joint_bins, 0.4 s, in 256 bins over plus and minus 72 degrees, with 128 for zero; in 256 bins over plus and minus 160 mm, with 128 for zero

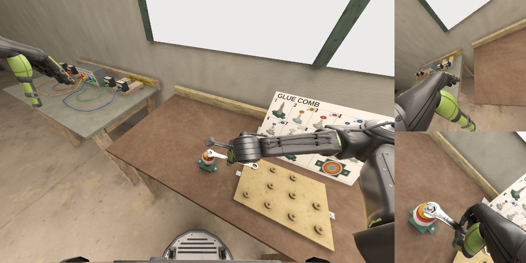R joints 87 42 -101 131 46 -91 109, 404 -135 83, -5 3 -100, 96 -28 -5, 6, tips 20 31 108, 18 59 108, 7 45 64, -10 43 57, -22 42 51. L joints 105 74 -62 103 86 -98 27, 434 392 381, 0 0 -100, -100 0 0, 96, tips 15 12 123, 21 -106 124, 4 -106 125, -13 -107 122, -28 -104 102. Torso joints 453. Base. Head 0 46. Camera 104 3 561, 69 0 -72, 0 -100 0

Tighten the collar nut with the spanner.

128 129 128 128 128 128 128 0 128 128 128 128 128 128 128 128 128 128 128 128 128 128 128 128 128 128 128 128 128 128 255 128 128 128 128 128 128 128 128 128 128 128 128 128 128 128 128 128 128 128 128 128
